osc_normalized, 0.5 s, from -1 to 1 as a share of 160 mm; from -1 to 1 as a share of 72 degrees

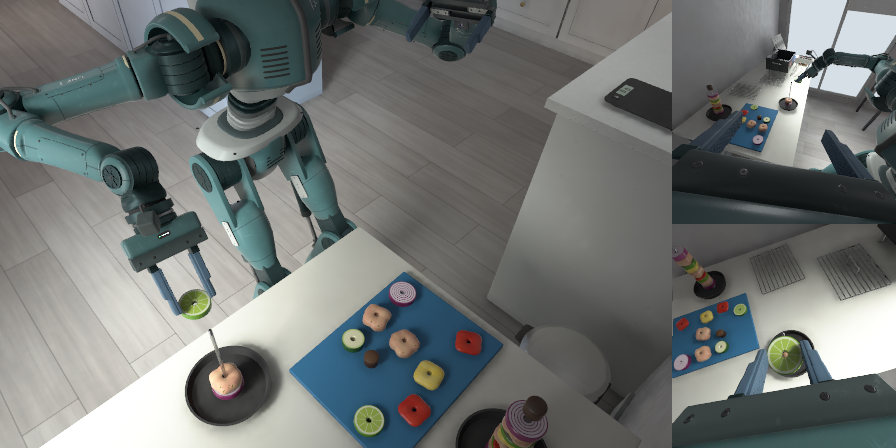R 378 -494 233, 63 -15 -76, -21 -98 2, 45. L 402 98 436, 11 -93 -36, -99 -7 -12, 110. Base. Camera 829 -681 853, -45 52 -72, 75 66 0

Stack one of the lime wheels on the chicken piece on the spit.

[0.218, -0.038, -0.050, 0.000, 0.000, 0.000, 0.22, 0.000, 0.000, 0.000, 0.000, 0.000, 0.000, -1.00, 0.000, 0.000, 0.000]
